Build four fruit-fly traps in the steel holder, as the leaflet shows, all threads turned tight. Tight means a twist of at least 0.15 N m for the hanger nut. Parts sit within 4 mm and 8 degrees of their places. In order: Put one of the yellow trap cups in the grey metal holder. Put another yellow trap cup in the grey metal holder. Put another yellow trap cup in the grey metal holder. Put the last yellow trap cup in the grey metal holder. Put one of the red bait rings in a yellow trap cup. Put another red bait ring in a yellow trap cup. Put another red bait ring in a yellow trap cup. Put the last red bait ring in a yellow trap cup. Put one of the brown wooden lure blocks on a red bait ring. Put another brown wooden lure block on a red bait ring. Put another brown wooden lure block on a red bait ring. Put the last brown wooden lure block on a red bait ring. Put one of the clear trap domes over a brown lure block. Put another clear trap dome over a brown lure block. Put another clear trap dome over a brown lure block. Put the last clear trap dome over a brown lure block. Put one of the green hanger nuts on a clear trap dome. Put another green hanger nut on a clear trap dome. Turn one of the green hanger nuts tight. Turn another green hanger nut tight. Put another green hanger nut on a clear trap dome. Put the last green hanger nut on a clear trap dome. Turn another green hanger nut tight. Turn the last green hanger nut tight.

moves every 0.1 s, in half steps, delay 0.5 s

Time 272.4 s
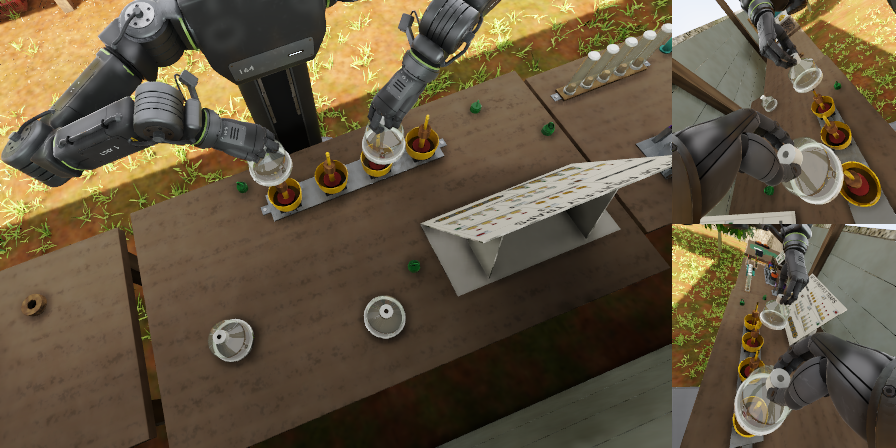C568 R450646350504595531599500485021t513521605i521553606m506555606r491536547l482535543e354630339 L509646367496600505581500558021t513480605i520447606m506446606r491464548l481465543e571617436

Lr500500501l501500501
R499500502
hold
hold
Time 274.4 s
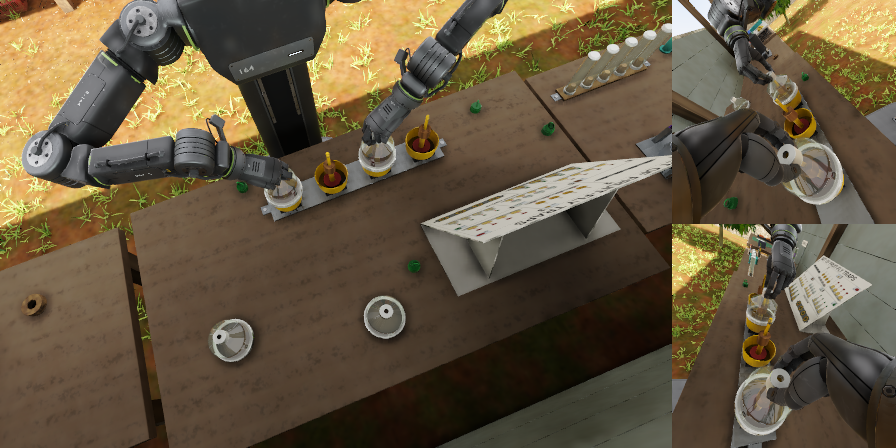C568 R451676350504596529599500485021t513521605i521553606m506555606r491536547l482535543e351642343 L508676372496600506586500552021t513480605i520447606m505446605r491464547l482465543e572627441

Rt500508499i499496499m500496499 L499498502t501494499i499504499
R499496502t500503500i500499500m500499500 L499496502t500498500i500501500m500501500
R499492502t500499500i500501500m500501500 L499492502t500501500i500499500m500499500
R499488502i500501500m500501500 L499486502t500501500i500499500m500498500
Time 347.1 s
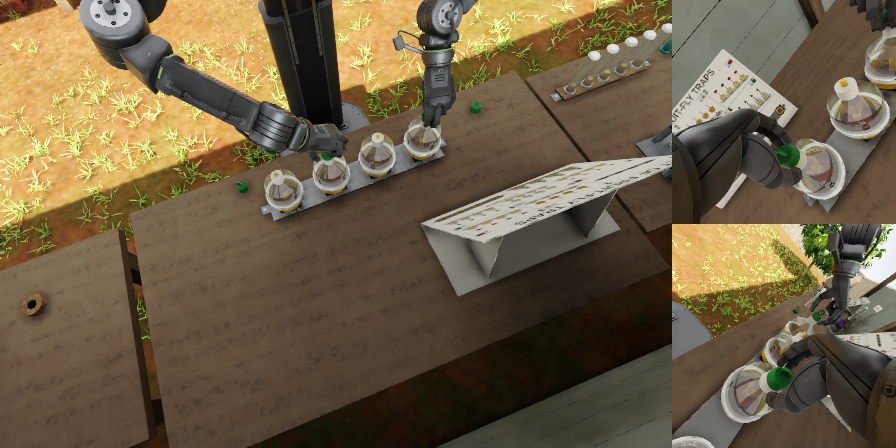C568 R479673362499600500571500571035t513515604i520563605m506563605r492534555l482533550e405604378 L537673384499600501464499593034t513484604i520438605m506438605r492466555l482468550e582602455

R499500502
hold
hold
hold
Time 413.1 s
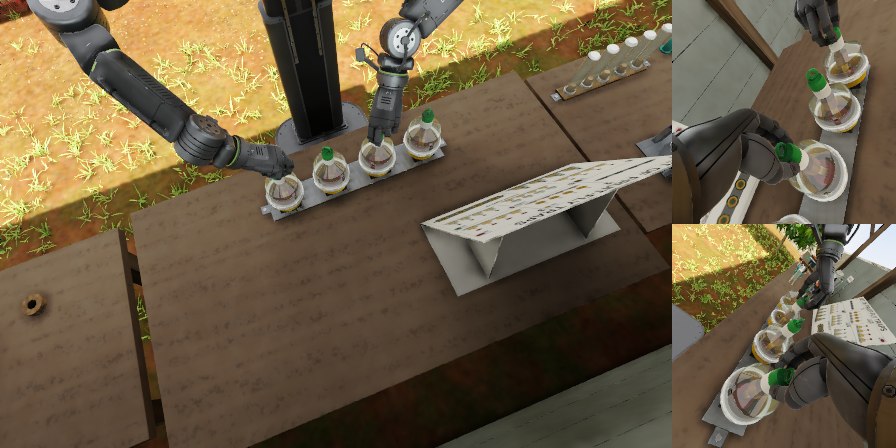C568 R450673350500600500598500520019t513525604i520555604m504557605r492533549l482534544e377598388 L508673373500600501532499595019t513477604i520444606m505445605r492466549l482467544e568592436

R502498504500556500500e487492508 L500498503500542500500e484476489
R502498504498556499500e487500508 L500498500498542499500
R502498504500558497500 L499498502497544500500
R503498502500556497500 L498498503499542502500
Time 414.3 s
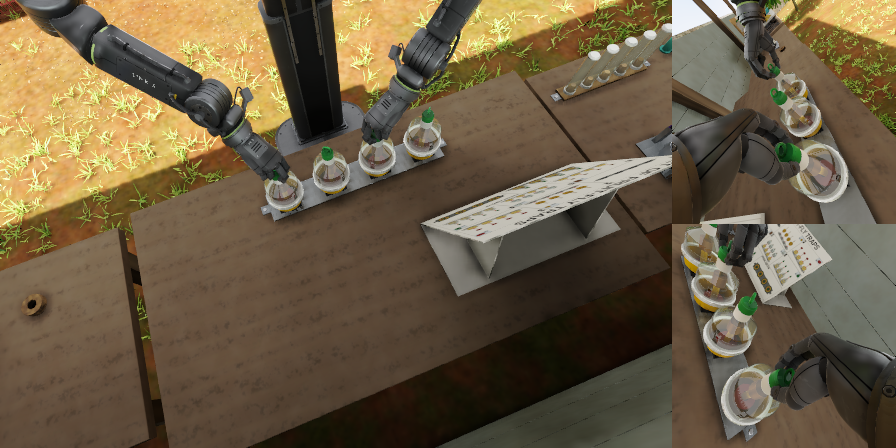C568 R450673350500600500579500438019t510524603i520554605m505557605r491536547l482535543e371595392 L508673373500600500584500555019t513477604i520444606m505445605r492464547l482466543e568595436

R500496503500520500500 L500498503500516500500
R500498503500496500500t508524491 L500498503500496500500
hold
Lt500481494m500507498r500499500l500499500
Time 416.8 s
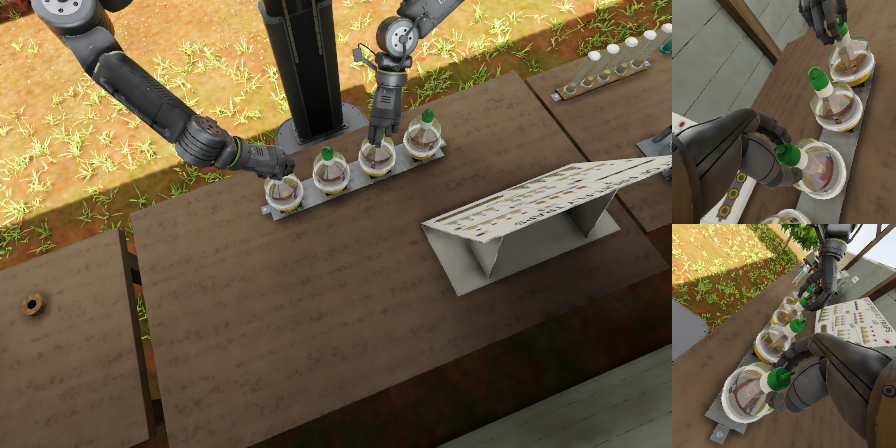C568 R450673350499600500589501546034t513516604i520562605m505562605r491534553l482533547e384602385 L508673373500600501507499600035t513484605i520438606m506437606r492466554l481466548e567601436

Rl501500501
Rl501500501
Rt500503500i499497500m500496500 Lt500495500i500506500m499505500
R499500504499504502500t500509500i499491500m500491500l500500501 L502498504500502500500t500494500i500507500m499506500
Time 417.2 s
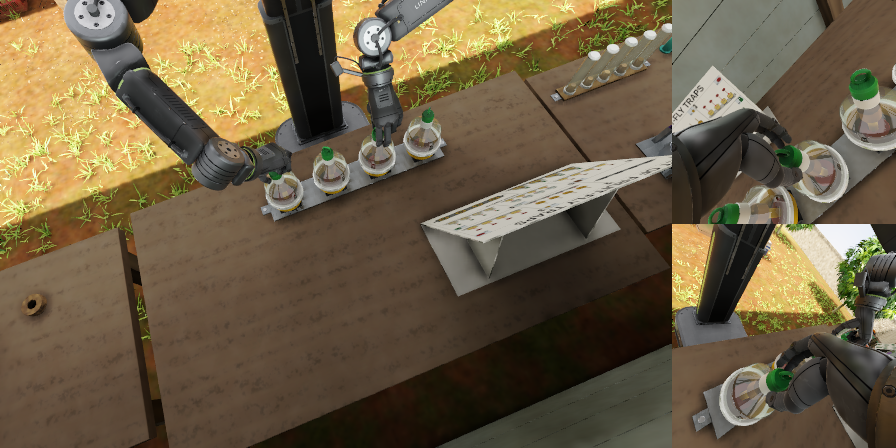C568 R450673350500600500558499582034t513516604i520562605m505562605r491534555l482533548e393603381 L508673373500600500469500595035t513484605i520438606m506437606r492467555l482467550e563602432

R499500504499506502500t500503500i500499500m500498500 L502498504500506500500t500494499i500507499m500506499
R499498504500508500500t500499500i500500501m500499500 L502498504500508500500t500494499i500506499m500506499
R499498504498512499500t500499500i500497500m500499500 L500500503500512500500t500497499i499503499m500502499
R500498503498526499500t500499500m500499500e481494506 L500498503500522500500t501488497i499507498m500505498r500499499l500500499
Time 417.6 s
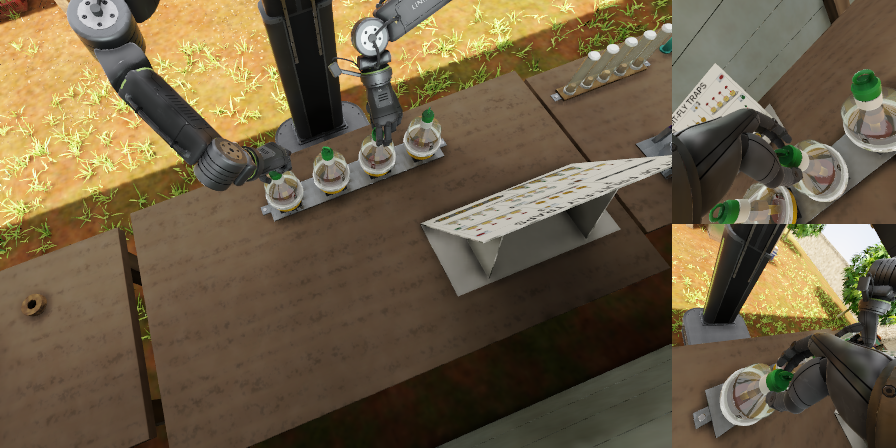C568 R450673350500600500558500582031t513517604i520561605m505560605r491534556l482533550e393603381 L508673373500600500469500595030t513482605i520440606m505439606r492467555l482467550e563602432

R500498503500538500500i500493500 L500498503500534500500t502478493i498512496m500509496r500500498l500500498
R500498503500544500500t501510498i500495499m500495498r500500499l500500499 L500498503500538500500t502473490i498514495m500511495r500500497
R500498503500542500500t502520494i499492497m500490496r500500497l501500498 L500498503499538502500l501500498
R500498503500540500500t502519495 L500498503499536502500i497515496m499511496r500500498l501500498e511482508
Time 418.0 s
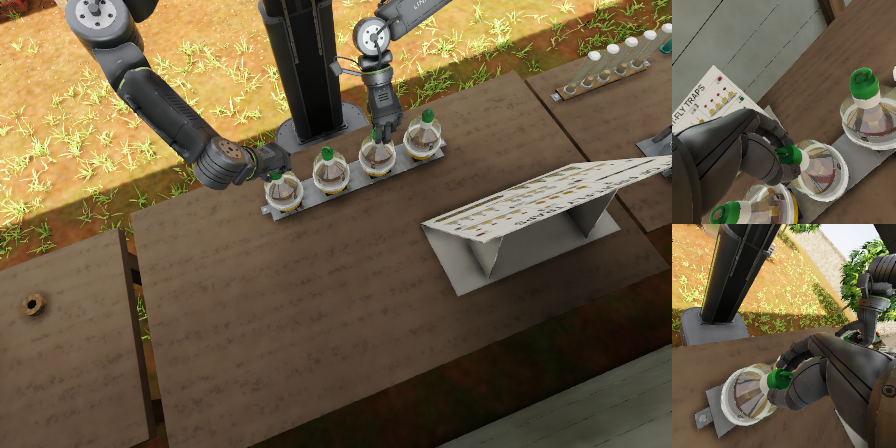C568 R450673351500600500562500578026t512519604i520557606m505557605r491534556l482533550e392603381 L508673373500600500474500597022t513479604i520444605m505444605r492467555l482467550e563602433

R500498503500540500500t503518495i498493497l501500498e472492512 L500498503500534500500t502476491r500500498
R500498503498540499500t504520494i498492497m500489496r500500498l501500498 L500498503500534500500t502483495i498511497m499507498r500500498l500500498
R500498503498540499500t506523492i498491497m500488495r500500498 L500498503500534500500r500500498l500500498
R502496501498538499500t508524492i498490497m499487495r500500498l500500498 L500498503500534500500r500500498
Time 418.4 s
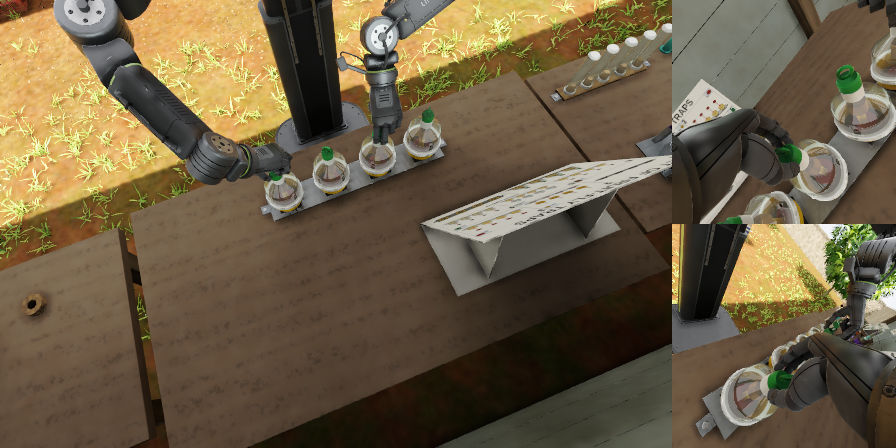C568 R450673351499600500579501561020t511522604i520553605m505556605r491534554l482533549e387602383 L508673373500600500495500600019t513477604i521445605m506445604r492466552l483467548e566601435

R500498503500536500500r500500498l500500498 L502498504500532500500t501482494r500499498l500500498
R500498503500528500500t511524492r500500498 L500498503499524502500
R500498503500522500500r500500498l500500498 L500498503499518502500
R500498503500516500500t512524491r500501498l500501498 L500498503500514500500t501480494i498512496m501508497r499499499l500499499
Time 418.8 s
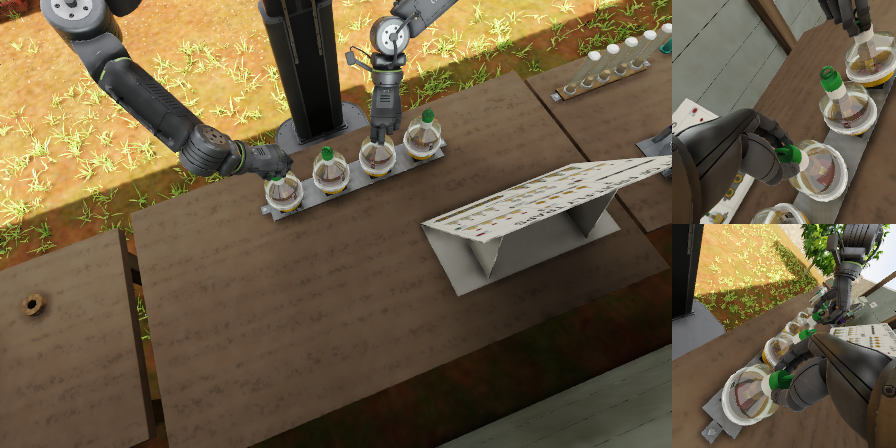C568 R450673351499600500590501544020t508522604i520553604m506556605r492533552l483533547e382601386 L508673373500600500513500599020t513477604i520445606m504445605r492467550l482467546e568597436

R500498503500496500500 L500498503500496500500
Rt513524491i498489496r500501499 L500498503500492500500
hold
Lr500499499l500499500
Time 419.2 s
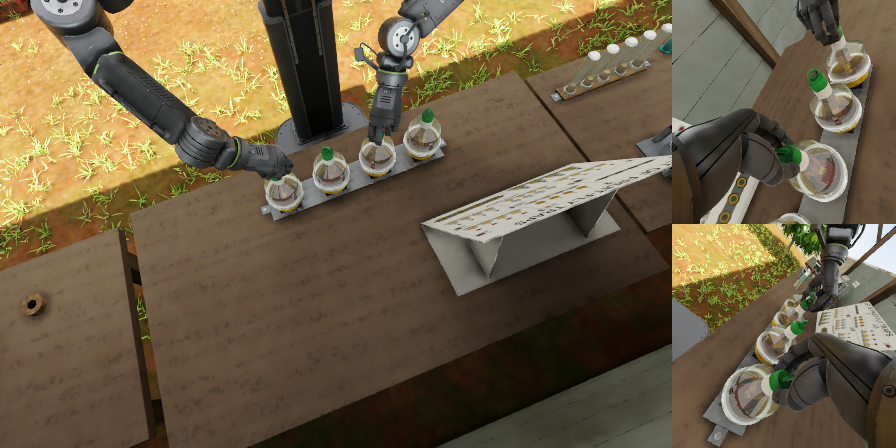C568 R450673351499600500596501527019t507522604i520553605m505556605r492533550l482533544e378600387 L508673373500600500529500596020t513477604i520445606m504445605r492466548l482467544e569596437

Rt513524491m500487494r500501499l500501499
Rt509516496i499492498m500491497l500501500 L500498503500504500500t501483495i499510497m500506498r500499499
R500496503t502504499i500498499m500498499r500499500l500500501 L500498503500518500500
Rt499500500i500501500m500501500r500499501l500499501 L499500504500532500500t501484495i499509497
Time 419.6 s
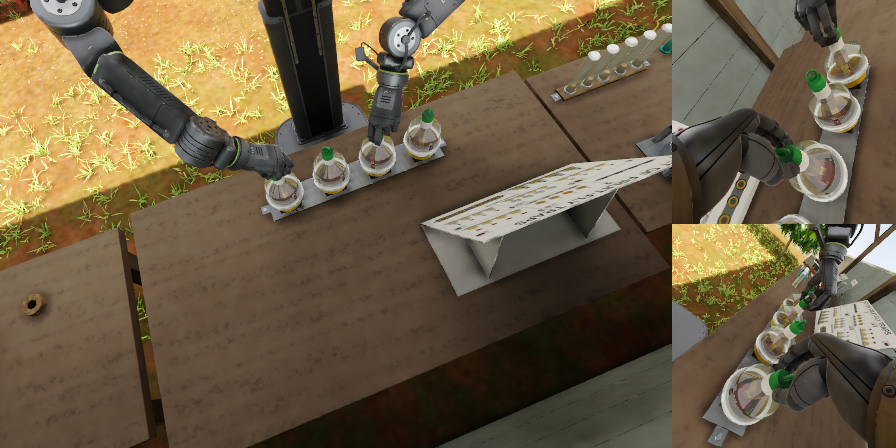C568 R450673350500600500595500530019t508523604i520553605m505556605r492534548l482534543e379600387 L508673373500600500527500596020t512478604i520445606m505445605r491465548l482466543e569596437

Rt500499500i499502500m500502500l500499500 L499500504500546500500
Rt500498500i499502500m500502500 L499500504500554500500t501485496m499505498e482446485
Rt501498500i500502500m500502500 L499500504500556500500
Rt502493500i500507500m500506500r500500501l501500501 L502498501500556500500e470450477
Rt503489500i500513500m500511500r500500503l501499503 L501498498500560500500t502482495i498510497m500506498
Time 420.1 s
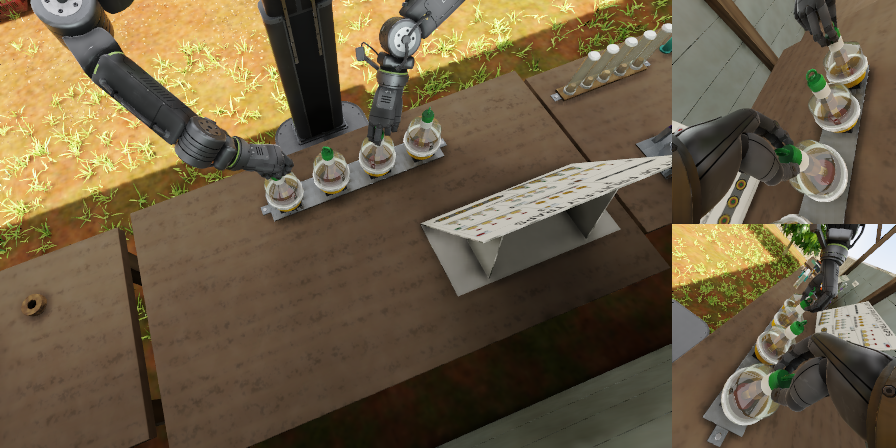C568 R450673351499600500595501530021t508522604i520554605m505556605r492534548l482535543e379600387 L508673373500600500532500595020t512478604i521445606m506445605r491464547l482465543e569595437

Rt503489500i500514500m500512500r500499503e507498497 L500498497498566499500e521574515
Rt503492500m500508500r500499503l500499505 L500498503499572502500t502481494i498511497m500507497
Rr500500502 L503498507500582503500t502479493m500508497
Rr500500502 L503500507500598503500i498512496
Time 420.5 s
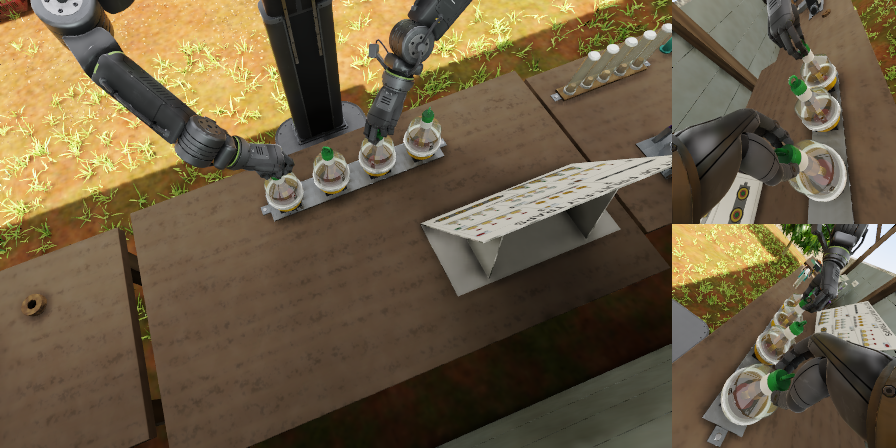C568 R450673351499600500596501530028t508518604i520558605m505560605r492534549l482534543e378600387 L508673374500600501563499578020t512478604i521445605m505445605r491464547l482465543e566586435

L499500504500612503500t502480493
Rr500500502l500500501 L498498503500614503500e436544452
L498498503499600504500
L498498503499566502500
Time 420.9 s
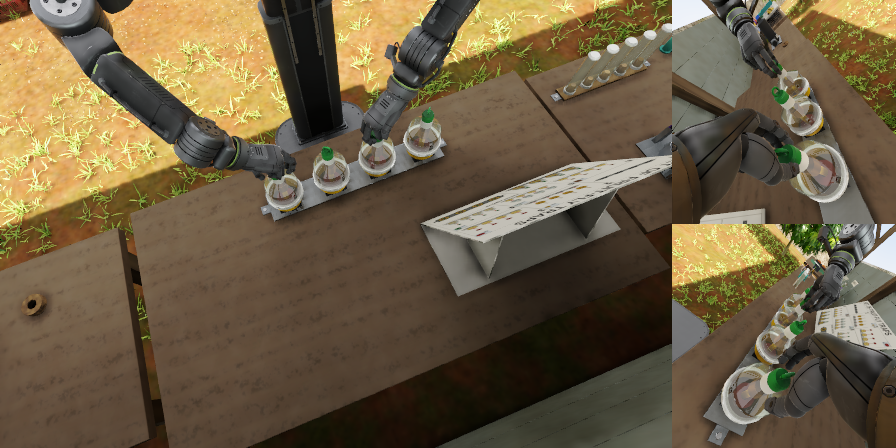C568 R450673351499600500596501530051t512508604i520571605m505571605r492533552l482532548e378600387 L508673373501600500585499553020t512478604i520445605m505445605r491464547l482465543e568598437

L499498504
L499498504498512499500
hold
hold
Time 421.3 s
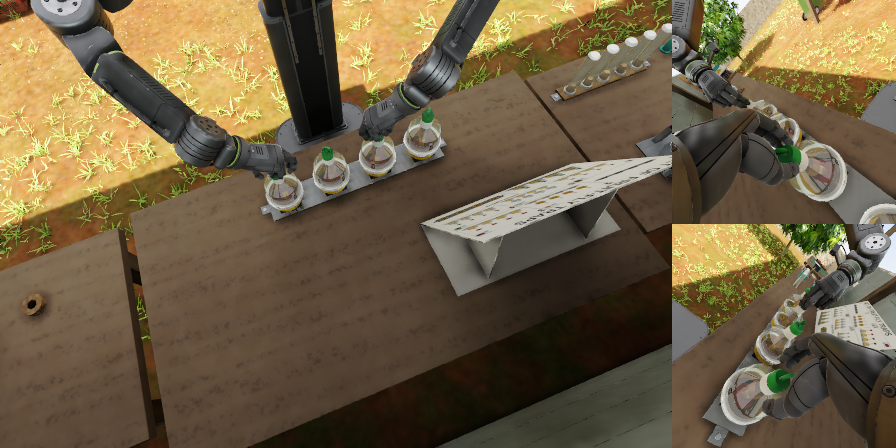C568 R450673351499600500596501530052t512507604i520572605m505572605r492533555l482532550e378600387 L508673373500600501599500487019t512477604i520445605m504445605r491464547l482465543e560607432

L502498501500496500500t502482495i498511497
L502498501500488500500t501492498i499505499m500503499
L503498502500470500500t500501500i500499500m500499500e519488511
L502498504498448499500
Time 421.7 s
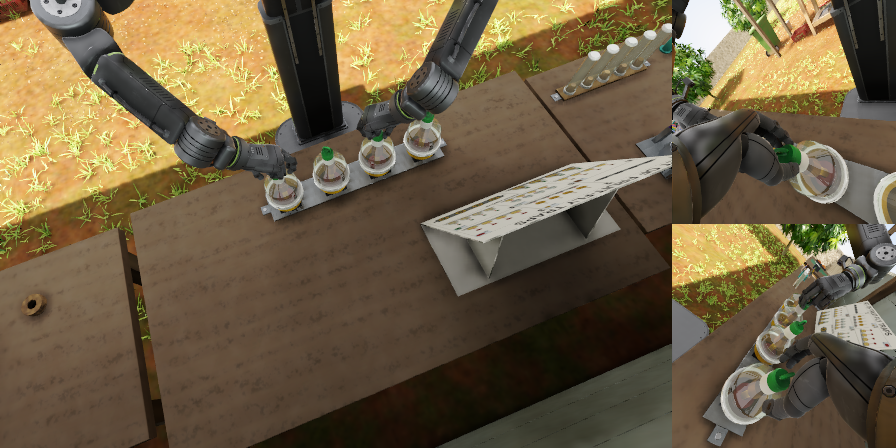C568 R450673351499600500596501530053t512506604i520572605m505572605r492533555l482532550e378600387 L508673373500600500596500473019t512477604i520445605m504445605r491464547l482465543e557608429

L503500502498414499500t500501500i500498500m500498500
L503498502498390499500t500502500i500498500m500498500
L502498504499392502500t501504500i500496500m500496500e543444530
L499496504498406503500t501505500i500494499m500495500r500501504l500500501
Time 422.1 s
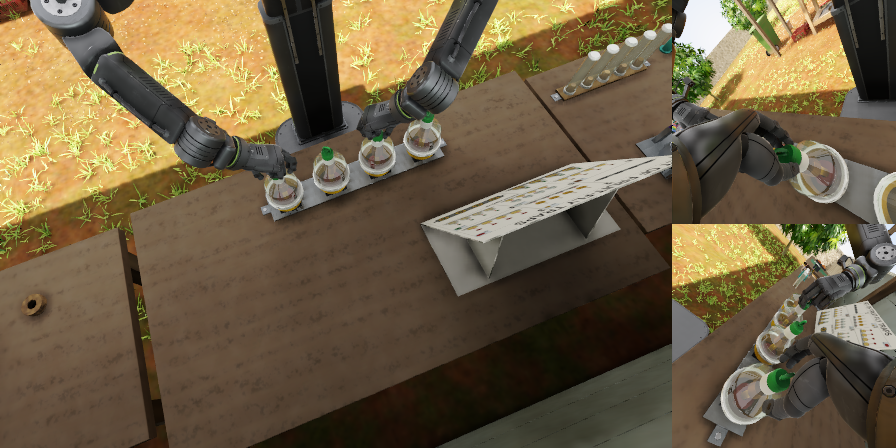C568 R450673350499600500596501530053t512506604i520572605m505572605r492533555l482532550e378600387 L508673373500600500597500477020t512478604i520445606m504445605r491464547l482465543e559608430

L498496503498420503500t501503500r500501503l500502505
L499498504499426502500i499498500m501497500r500502506l500501503e482410485
L498498506500432503500r500500503e485440490
L498498506500434503500r500500503l501501502e507498507
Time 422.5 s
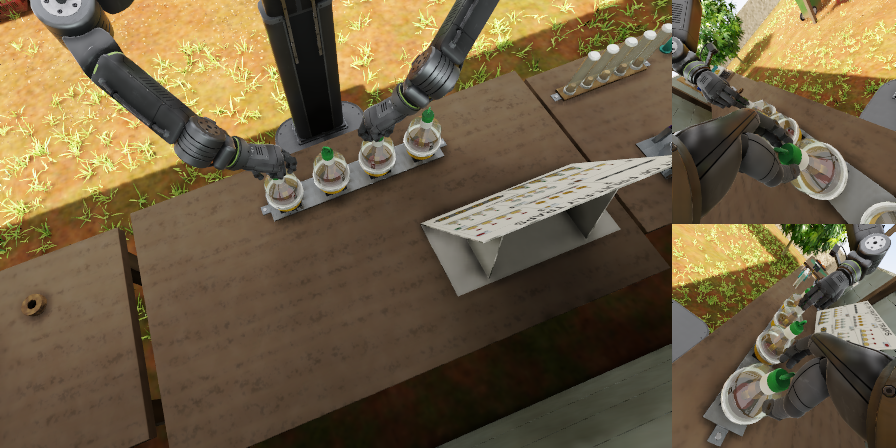C568 R450673351499600500596501530053t512506604i520572605m505572605r492533555l482532550e378600387 L508673373502600500597498526025t512480604i521442606m504443605r491464547l482465543e567601436

Re504496498 L498496503500436503500r500500502l501501503
L502496501499434502500
L503496500497416500500r500500502
L503498500497392500500r500500501l500500501
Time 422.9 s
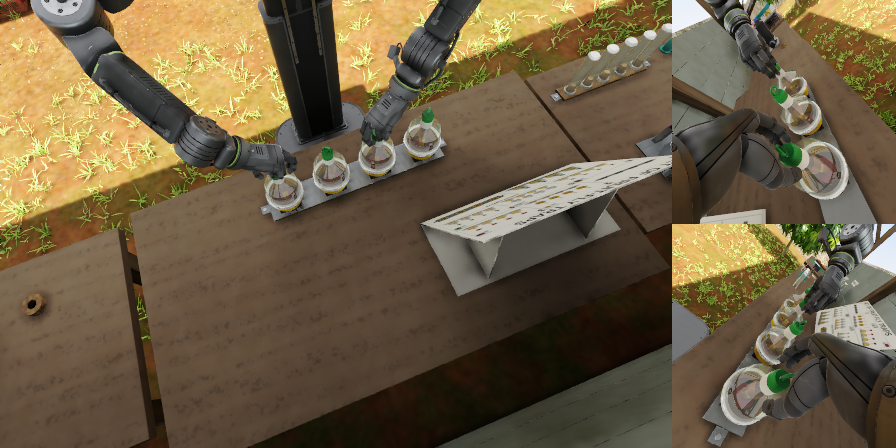C568 R450673350499600500596501530053t512506604i520572605m505572605r492533555l482532550e378600387 L508673373502600500570499571034t513484604i520437605m505438605r492466552l481466546e566587435

L501496498496380499500e472558478
L501496498496382499500e455538463
L499496502496412499500
L500498503498450499500
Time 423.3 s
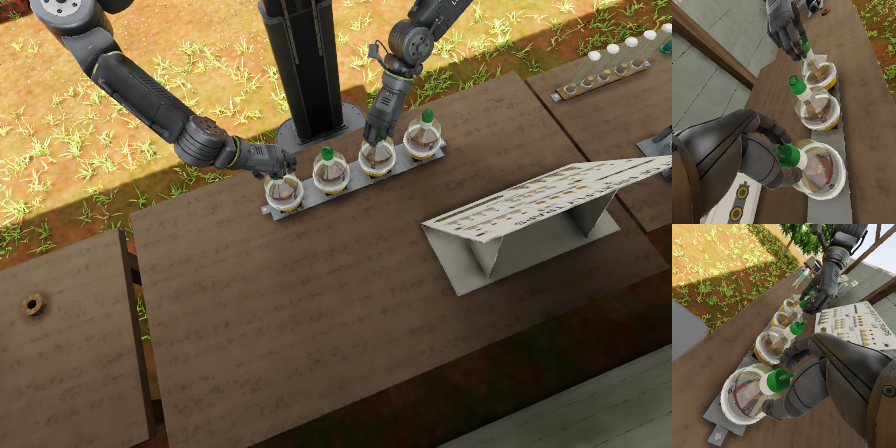C568 R450673351500600500596501529053t512506604i520572605m505572605r492533555l482532550e378600387 L508673374501600502538498593034t513484604i520438605m505437605r492466554l482467549e569595437

hold
hold
L502498504500498500500
hold
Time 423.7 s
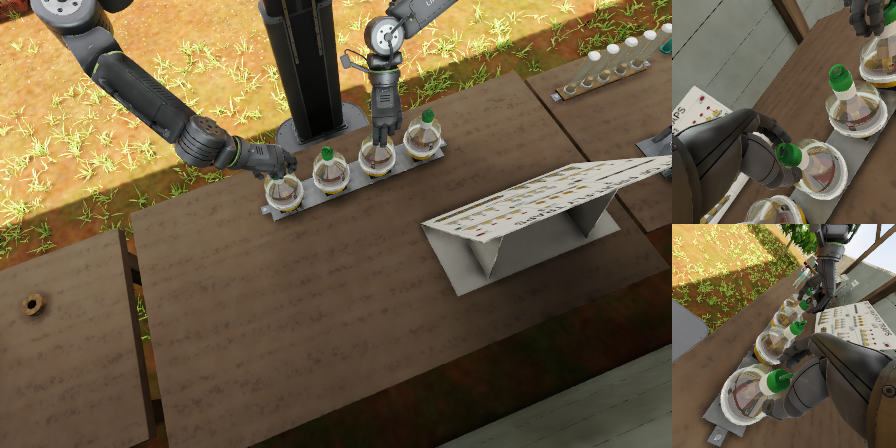C568 R450673351499600500596501530053t512506604i520572605m505572605r492533555l482532550e379600387 L508673373500600501480499598034t513484604i520438605m505437605r492466555l482467550e564602433

hold
hold
Le502516504
Le505534511
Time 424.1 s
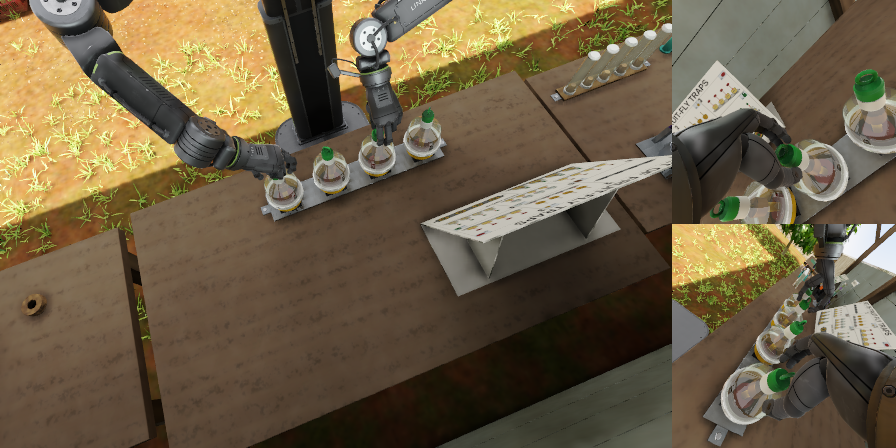C568 R450673351499600500596501530053t512506604i520572605m505572605r492533555l482532550e379600387 L508673373500600500466500594034t513484604i520438605m505437605r492466555l482467550e562603432

Le505540513
hold
hold
hold
hold
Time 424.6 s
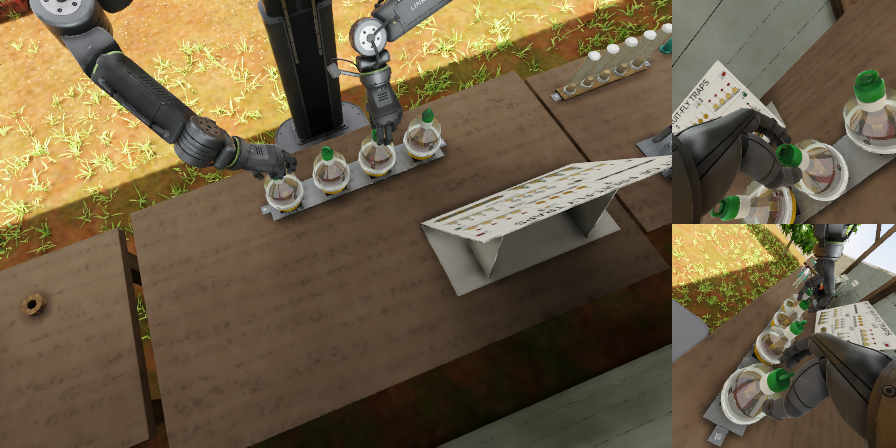C568 R450673351499600500596501530053t512506604i520572605m505572605r492533555l482532550e378600387 L508673373500600500466500594034t513484604i520438605m505437605r492466555l482467550e563605433

L500500500500502500500t500499500i500502500m500501500
L500500500498506499500t500493500i500505500m500507500e500490497
L502500501498508499500t500490500i500505500m500510500e501488498
L500500503500510500500t500496500i500505500m500504500e504488501
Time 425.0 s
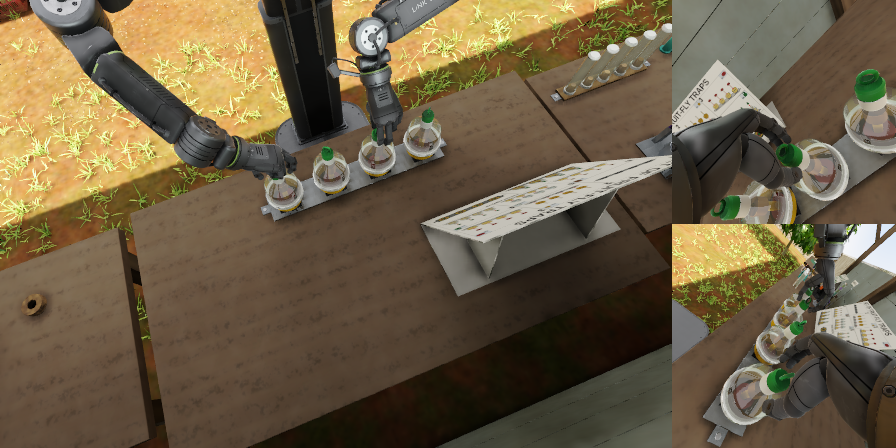C568 R450673351499600500596501530053t512506604i520572605m505572605r492533555l482532550e379600387 L508673373500600500466500594034t513484604i520438605m505437605r492466555l482467550e563609434

L500500503499520502500t500501500i500505500m500502500e511492508
L500500503500536500500t500496499i500502499m500502499
L502500501500566500500t501485496i499505498m500507498r500500499l500500499
L502500504500594500500t501479494i499507498m499509497r500500497l501500498e537466528
L502498504500614500500t501480494i499508498m499510497
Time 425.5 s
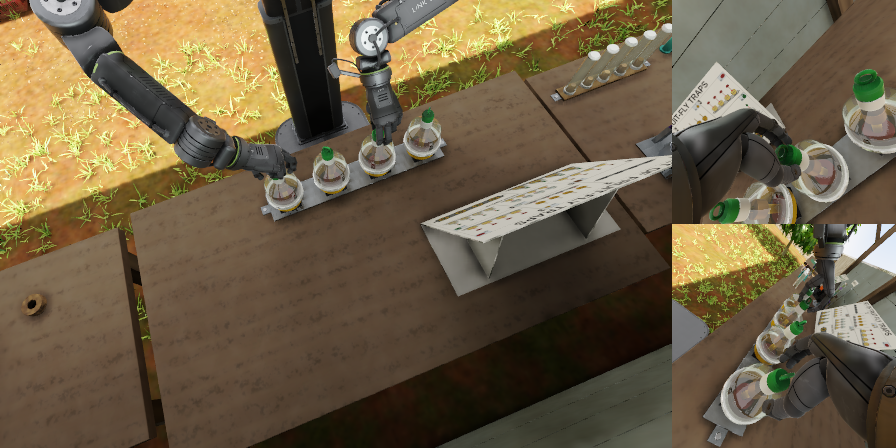C568 R450673351499600500596501530053t512506604i520572605m505572605r492533555l482532550e379600387 L508673373501600500469500595023t513478605i520442605m505444605r492466555l482467550e563607434

L501498506502620501500t501479493i499509498m499511496l501499498
Re504504498 L500498503500608503500t501477491i499511497m500512495r500500498l501500498e494422488
L501498498498592503500t501476490i499511496m500513494r500500498
L503498495496580502500t501476491m500513495r500500498l500500498
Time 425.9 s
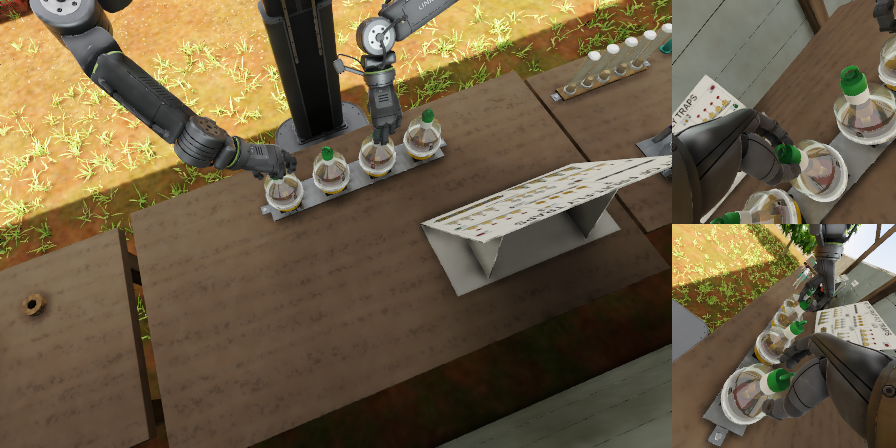C568 R450673351500600500596500530053t512506604i520572605m505572605r492533555l482532550e379600387 L508673373501600500502500600020t514477604i519445605m505444605r492466554l482467549e568604437

L503498495497582500500r500500498l500500498
L500498500499596502500
L499498504500610503500i498510497r500500498l500499498e481590492
L499498504501620506500
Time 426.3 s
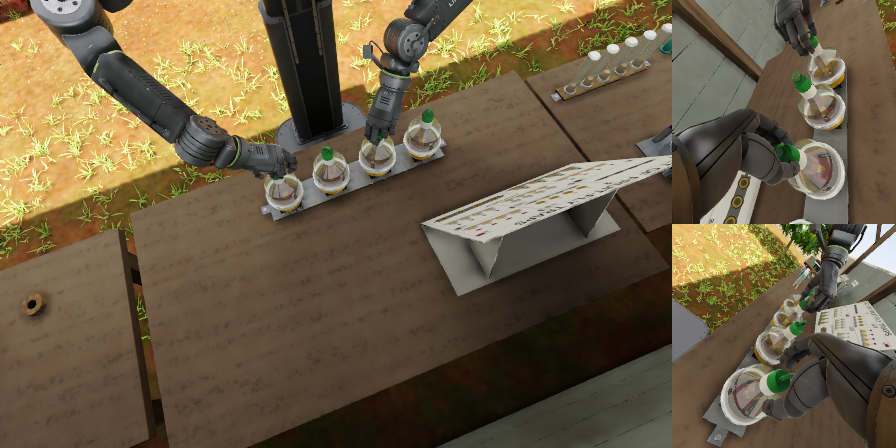C568 R450673351499600500596501530053t512506604i520572605m505572605r492533555l482532550e379600387 L508673374501600501562498579018t514476604i520446605m505445605r492466551l483467546e569592437

L498498503499618504500e438552456
L497498505500610503500t500476491r500499499l500499499
L497498505500586503500
L498498506502552501500
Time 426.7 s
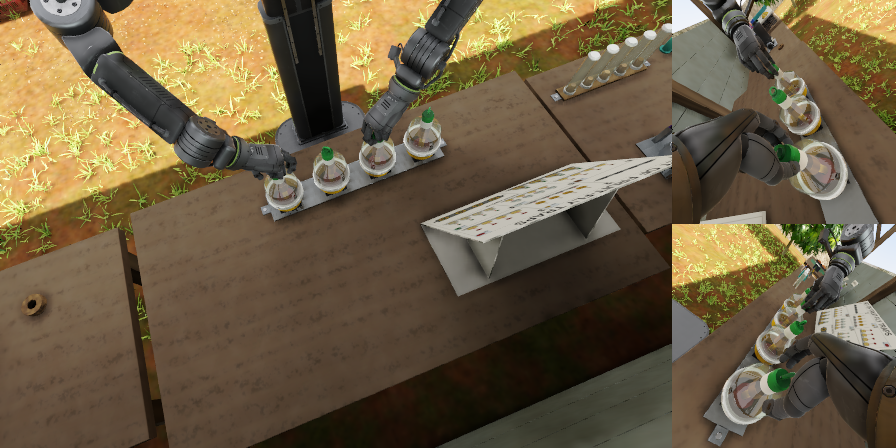C568 R450673351499600500596501530053t512506604i520572605m505572605r492533555l482532550e378600387 L508673373502600500593498538018t514477604i520446604m505445605r492466549l482467544e568601437

hold
Lt500479492i499509497m500511495r499499499
Lt499483494i500506498m500509496
Lt499483495
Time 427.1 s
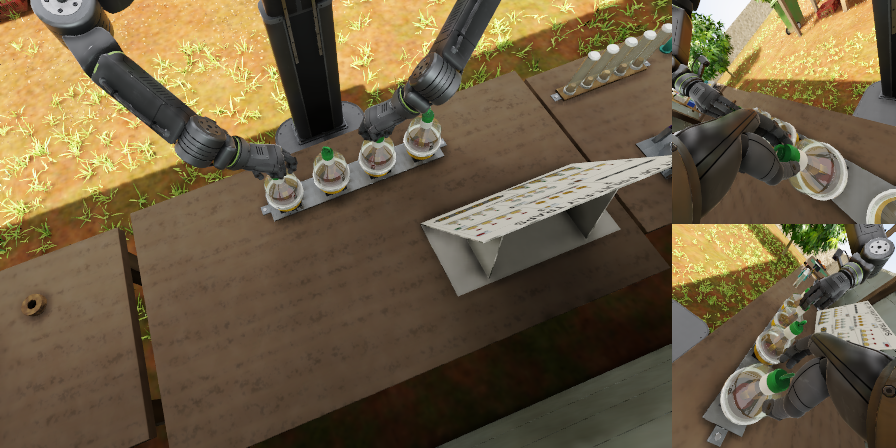C568 R450673350499600500596501530053t512506604i520572605m505572605r492533555l482532550e378600387 L508673373500600499597500476019t514477604i519445605m505445605r492465548l482465543e558608430

Lt499487496i499505498m500507497
L499498504498496499500t500496499i499502500m500503499
L501498506498490499500t501500500i499500500m500500501
L501496506500470500500t500501500i500499500m500499500e522492513
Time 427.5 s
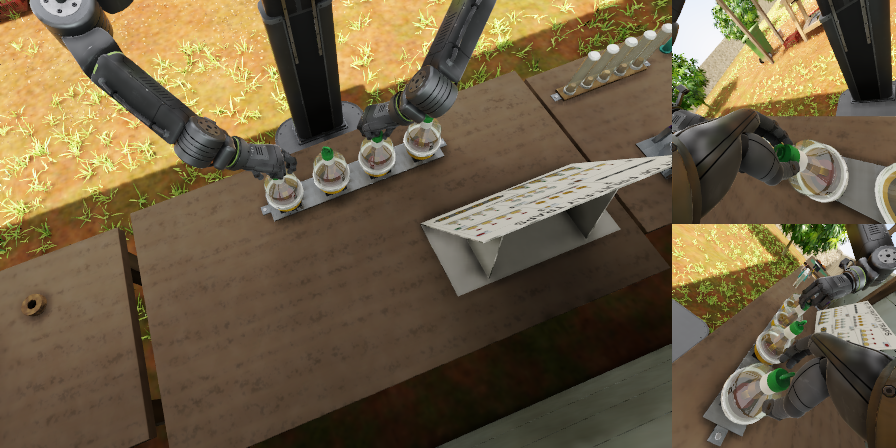C568 R450673351499600500596501530053t512506604i520572605m505572605r492533555l482532550e378600387 L508673373500600500594500466019t513476604i519445605m505445605r491465547l482465543e555609428

L502498504500448500500t500501500i500498500m500498500
L502498504500414500500t500502500i500498500m500498499
L503500502498390499500t500506500i500495500m500495500r500500501l500500501e562464544
L502498504497384500500t500505500i500494500l501502502
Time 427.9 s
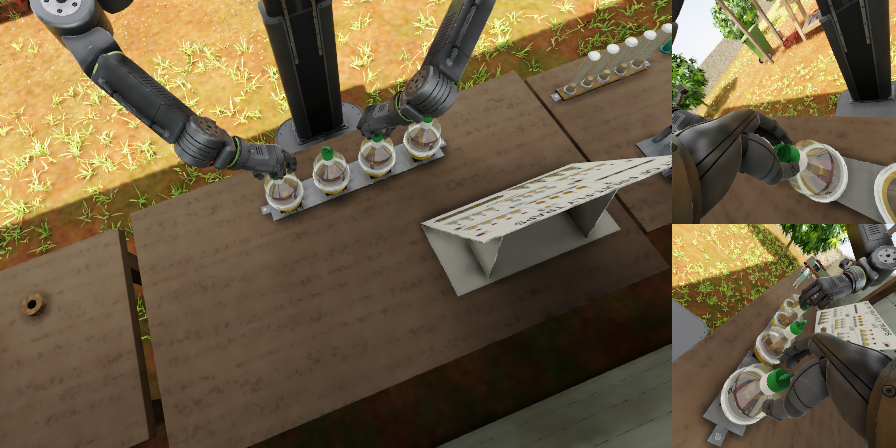C568 R450673350500600500596500530053t512506604i520572605m505572605r492533555l482532550e378600387 L508673373500600500595500468021t513478604i519444605m505444605r491464547l482465543e556608429

L499496504498392503500r500502505l500502504e528422515
L498496503498402503500i500498500m501499500r500501503l500501503
L498496503498416503500r501502504l500500502e474396477
L498496506499428504500r501501503l501500501
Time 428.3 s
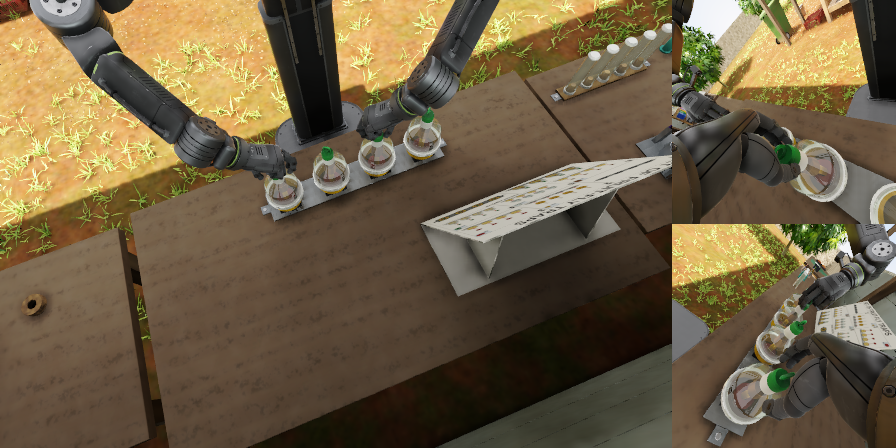C568 R450673351500600500596500530053t512506604i520572605m505572605r492533555l482532550e378600387 L508673373502600500599498510027t513481604i519441605m505441605r491464547l482465543e564605434

L497496508499438504500l501500501e505500503
L498498506499440504500r500500502l500500501e527554521
L502498501499430502500l500500501
L506498499497404500500l500500501
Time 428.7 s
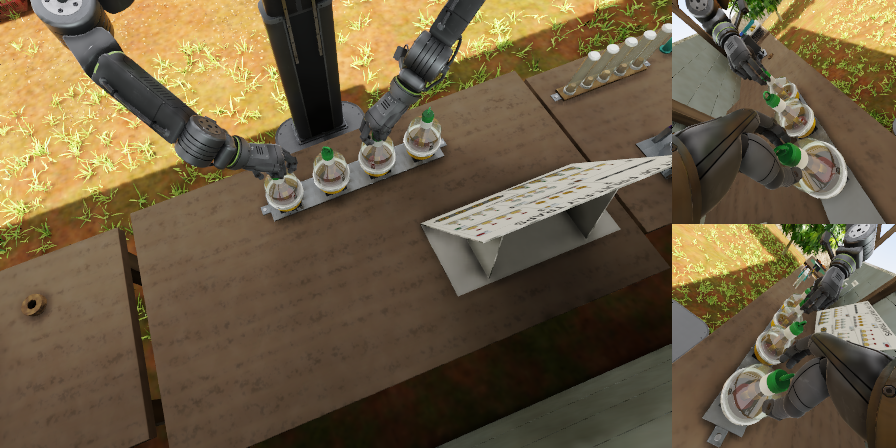C568 R450673351499600500596501530053t512506604i520572605m505572605r492533555l482532550e378600387 L508674373503600500580498560034t513484604i519437605m505438606r491466551l482467546e566589435

L504496498496384499500r500500501l500500502e489572495
L502494497496380499500e468552475
L500494497496398499500e460530467
L500496500496434499500
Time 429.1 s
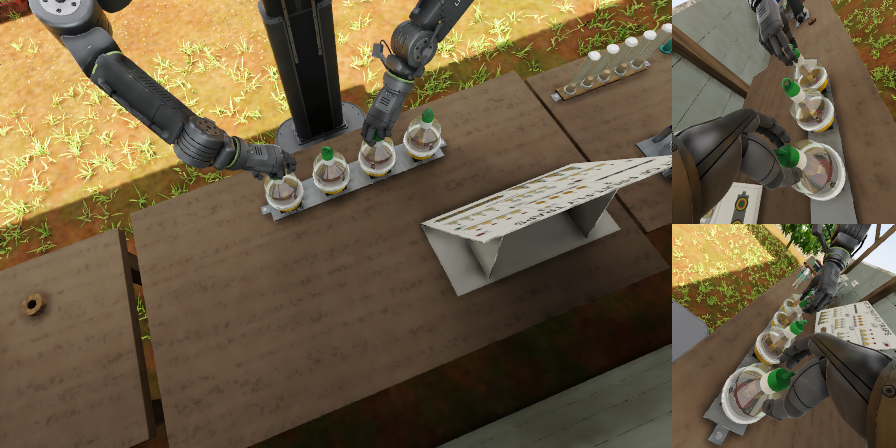C568 R450673351499600500596501530053t512506604i520572605m505572605r492533555l482532550e379600387 L508674374501600501549499587034t513484604i519437605m506438605r492467554l482467548e569593437

hold
L502500504
hold
hold
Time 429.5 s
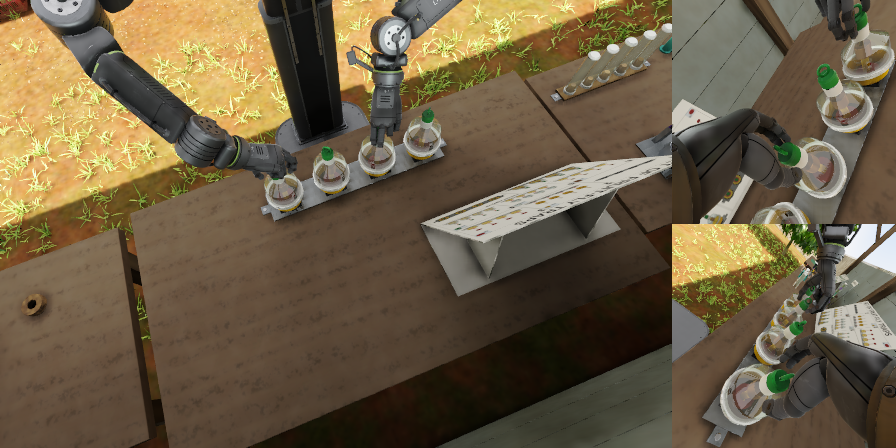C568 R450673351499600500596501530053t512506604i520572605m505572605r492533555l482532550e378600387 L508673373500600501494499600034t513484604i519437605m506438605r492467555l482467549e566602435

L500500503502502501500t500499500m500502500
L502500501502506501500t500493500i500506500m500505500
L502500501502508501500t500489500i500511500m500505500
L500500503502512501500t500493500m500506500
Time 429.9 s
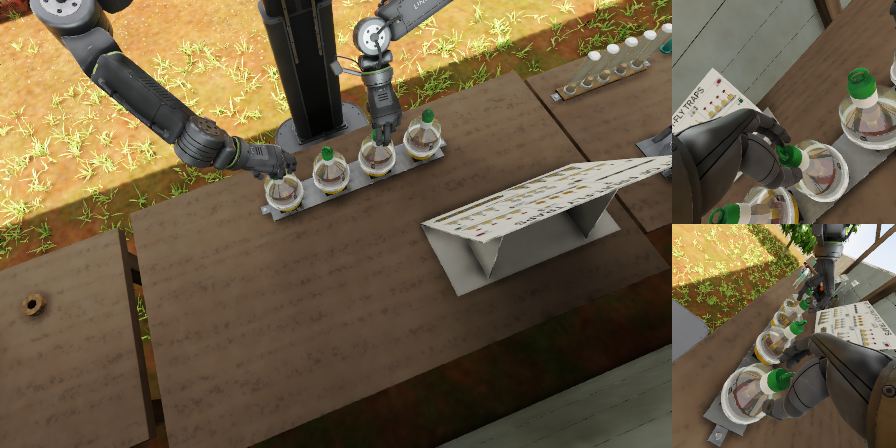C568 R450673351499600500596501530053t512506604i520572605m505572605r492533555l482532550e378600387 L508673373501600499473501596034t513484604i519437605m506438605r492467555l482467550e564603433

L500498503502524501500t500499500i500504500m500506500e511490508
L500498503500536500500t500495499i500502499m500502499
L500498503500544500500t501484495i499506498m499505497r500499498l501500499
L500498503499548502500t501479493i499508497m499506496r500500497l501500498e518482515
